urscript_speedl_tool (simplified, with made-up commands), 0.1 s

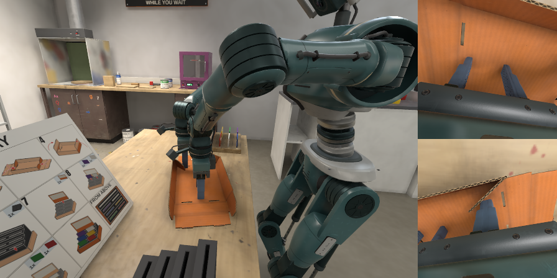R -82 372 702, 0 100 1, -11 -1 99, 0. L -20 384 562, 0 100 0, -11 0 99, 54. Base. Camera 399, 1 36 93, 100 -2 0

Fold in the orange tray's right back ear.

right: speedl(in_tool([0.032, -0.014, -0.008, 0.00, 0.00, 0.00]), a=5)
right: rq_move(255)
left: speedl(in_tool([0.000, 0.000, 0.000, 0.00, 0.00, 0.00]), a=5)
left: rq_move(129)
set_base([0.000, 0.000, 0.00])
